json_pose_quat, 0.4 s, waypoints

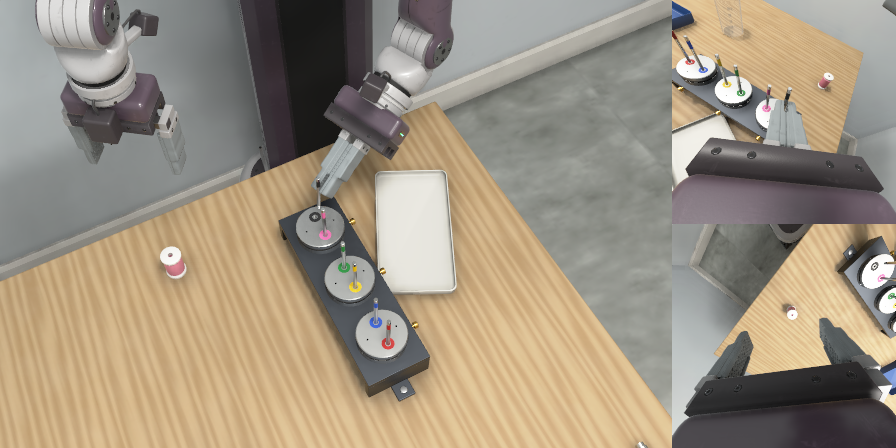R 359 -320 213, 0 0 -100, 44 90 0, 94. L 401 -101 114, 48 -73 -49, -82 -57 4, 3. Camera 1004 -222 983, -53 11 -84, 27 96 -4
{"right": {"position": [0.359, -0.320, 0.213], "rotation": [0.001, 0.228, 0.974, 0.002], "gripper": 0.094}, "left": {"position": [0.401, -0.101, 0.114], "rotation": [0.250, 0.770, -0.393, 0.437], "gripper": 0.003}}

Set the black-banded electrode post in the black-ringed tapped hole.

{"right": {"position": [0.360, -0.320, 0.213], "rotation": [0.000, 0.228, 0.974, 0.002]}, "left": {"position": [0.405, -0.108, 0.106], "rotation": [0.272, 0.727, -0.470, 0.420], "gripper": 0.000}}
